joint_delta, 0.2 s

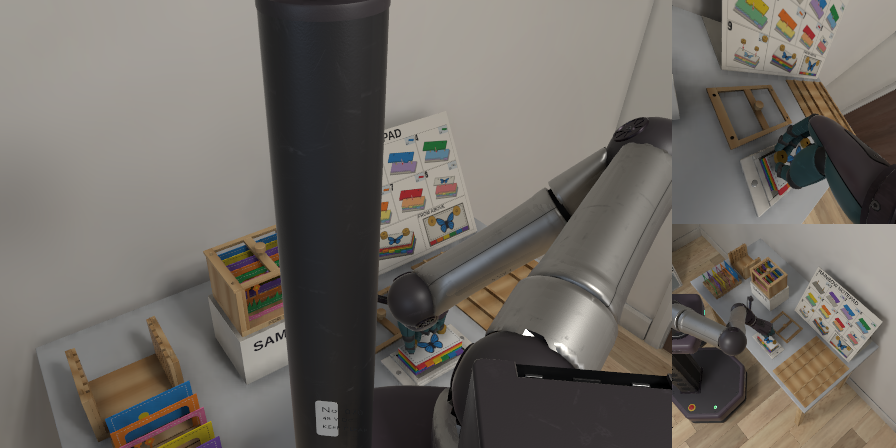R joints 32 74 51 129 39 -67 -52, 437 78 51, 0 1 -100, 98 -21 0, 13, tips 11 33 124, 24 60 125, 6 62 125, -10 40 61, -20 39 55. Torso joints 733. Base. Camera -286 121 811, 81 10 -57, 12 -99 -1

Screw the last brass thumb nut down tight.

R467527525477577408571487t507513497i498492497m500493498r500500498l501500499 T499 B500500500
